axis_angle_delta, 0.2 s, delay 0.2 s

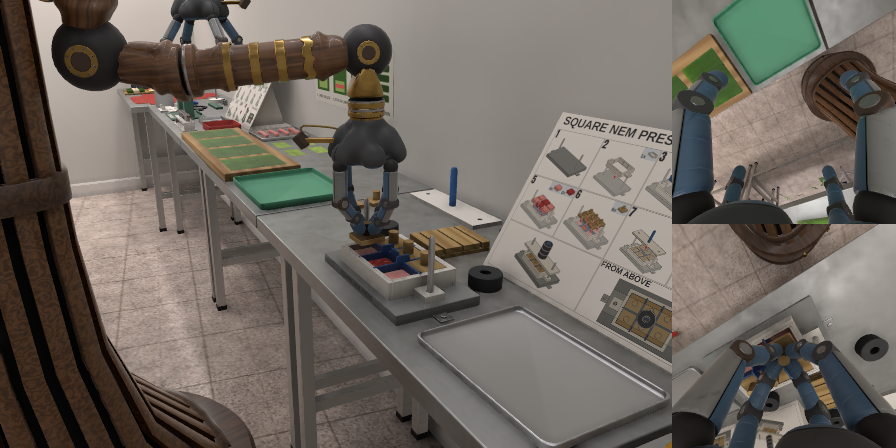R 388 -369 96, 0 0 -100, 100 -1 0, 12, tips 0 -17 179, 16 0 179, 0 15 179, -16 0 178. L 425 252 325, 0 0 -100, 0 -100 0, 195, tips 0 110 179, 110 0 179, 0 -110 179, -110 0 179. Base. Camera -236 -1057 424, 59 73 -34, 77 -63 -2

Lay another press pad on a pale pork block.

right position: 0.0 0.0 -0.3; rotation: -0.88 -0.43 -0.18 0.2; gripper: 0.0; thumb: 0.0 0.9 -0.5; index: -1.3 0.0 -0.7; middle: 0.0 -1.4 -0.8; ring: 1.1 -0.1 -0.6
left position: 0.0 0.0 0.0; rotation: 0.65 -0.76 0.01 0.1
base: 0.0 0.0 0.0
